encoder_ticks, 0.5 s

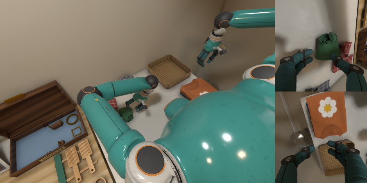R joints 79 108 -62 129 107 -84 -38, 318 -367 1021, -1 -1 -100, 17 98 -1, 33, tips 0 -26 145, 12 24 147, -12 25 146. L joints 91 32 -90 108 -107 103 168, 387 109 855, 16 47 -87, 28 82 49, 45, tips 0 32 146, 12 -30 147, -12 -30 147. Torso joints 474. Base. Camera 1 254 1545, 55 -27 -79, -53 -85 -8
2942,3272,1344,3519,3263,1090,1616,33,0,-26,145,12,24,147,-12,25,146,3081,2409,1025,3277,829,3218,3961,45,0,32,146,12,-30,147,-12,-30,147,474,0,0,2048

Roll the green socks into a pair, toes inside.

2943,3270,1344,3518,3263,1089,1618,34,0,-26,145,12,25,146,-12,26,146,3051,2433,989,3287,773,3185,3931,50,0,35,146,12,-33,147,-12,-33,147,474,0,0,2048
